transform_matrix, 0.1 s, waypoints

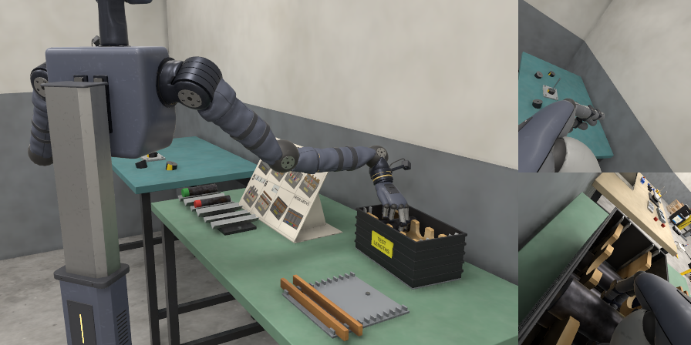R 397 -689 87, -3 3 -100, -74 -67 0, 37, tips 16 19 124, 24 72 126, 7 72 125, -10 43 56, -22 42 51. L 550 285 510, 68 -69 -24, -72 -70 -1, 96, tips 15 12 123, 21 -106 124, 4 -106 125, -13 -107 122, -28 -104 102. Base. Camera -1045 -837 637, 90 36 -26, 37 -93 -1
right matrix: 0.670 -0.742 -0.030 0.397 -0.741 -0.670 0.029 -0.689 -0.042 0.003 -0.999 0.087; gripper: 0.037; thumb: 0.016 0.019 0.124; index: 0.024 0.072 0.126; middle: 0.007 0.072 0.125; ring: -0.010 0.043 0.056; little: -0.022 0.042 0.051
left matrix: 0.165 -0.717 0.678 0.550 -0.179 -0.697 -0.694 0.285 0.970 -0.007 -0.243 0.510; gripper: 0.096; thumb: 0.015 0.012 0.123; index: 0.021 -0.106 0.124; middle: 0.004 -0.106 0.125; ring: -0.013 -0.107 0.122; little: -0.028 -0.104 0.102
base: 0.000 0.000 0.000

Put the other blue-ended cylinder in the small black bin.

right matrix: 0.670 -0.742 -0.032 0.397 -0.741 -0.670 0.033 -0.688 -0.045 0.002 -0.999 0.089; gripper: 0.051; thumb: 0.015 0.010 0.125; index: 0.024 0.081 0.126; middle: 0.007 0.081 0.126; ring: -0.010 0.042 0.058; little: -0.021 0.041 0.051
left matrix: 0.162 -0.722 0.672 0.550 -0.181 -0.692 -0.699 0.285 0.970 -0.008 -0.243 0.509
